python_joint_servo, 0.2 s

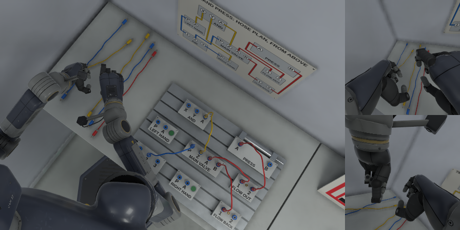R joints -65 -14 34 118 -19 -37 41, 466 -46 237, 53 30 -79, 82 5 56, 14, tips 17 27 106, 17 67 108, 6 43 74, -10 40 66, -21 39 60. L joints 17 30 -55 106 14 -95 64, 450 10 215, -13 -34 -93, -96 -20 21, 13, tips 17 -27 106, 17 -67 108, 6 -43 74, -10 -40 66, -22 -39 60. Torso joints 719. Base. Camera 143 -306 1237, 20 1 -98, 7 -100 0
right.servo_j([-1.130, -0.253, 0.599, 2.065, -0.337, -0.650, 0.721])
right.gripper.move(0.014)
right.move_thumb(0.017, 0.027, 0.106)
right.move_index(0.017, 0.067, 0.108)
right.move_middle(0.006, 0.043, 0.074)
right.move_ring(-0.010, 0.040, 0.066)
right.move_little(-0.021, 0.039, 0.060)
left.servo_j([0.298, 0.531, -0.957, 1.858, 0.241, -1.664, 1.119])
left.gripper.move(0.013)
left.move_thumb(0.017, -0.027, 0.106)
left.move_index(0.017, -0.067, 0.108)
left.move_middle(0.006, -0.043, 0.074)
left.move_ring(-0.010, -0.040, 0.066)
left.move_little(-0.022, -0.039, 0.060)
torso.move(0.719)
base.move(0.000, 0.000, 0.000)

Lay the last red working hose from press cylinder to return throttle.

right.servo_j([-1.131, -0.250, 0.603, 2.063, -0.332, -0.651, 0.716])
right.move_middle(0.006, 0.044, 0.074)
left.servo_j([0.300, 0.533, -0.956, 1.857, 0.244, -1.663, 1.116])
left.move_thumb(0.017, -0.027, 0.107)
left.move_little(-0.021, -0.039, 0.060)
base.move(0.001, 0.002, -0.008)
